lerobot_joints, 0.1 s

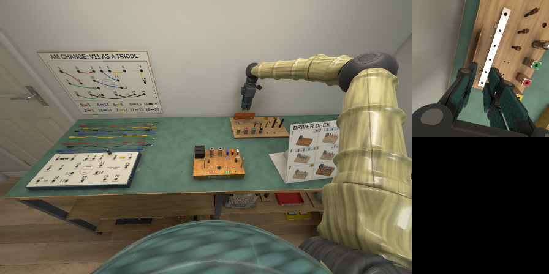R joints 113 41 45 71 -62 -71 -63, 898 -439 140, -1 0 -100, -99 17 1, 22. Torso joints 649. Base. Camera 130 -16 680, 69 -13 -71, -19 -98 0
{"j1.pos": 113.4, "j2.pos": 41.3, "j3.pos": 45.3, "j4.pos": 70.6, "j5.pos": -62.3, "j6.pos": -71.3, "j7.pos": -62.9, "grip.pos": 19, "t1.pos": 649.4, "forward.pos": 0.0, "left.pos": 0.0, "turn_left.pos": 0.0}

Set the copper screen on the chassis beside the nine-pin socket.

{"j1.pos": 110.4, "j2.pos": 40.2, "j3.pos": 45.8, "j4.pos": 66.3, "j5.pos": -62.4, "j6.pos": -70.4, "j7.pos": -64.8, "grip.pos": 19, "t1.pos": 649.0, "forward.pos": 0.1, "left.pos": 0.0, "turn_left.pos": 0.0}
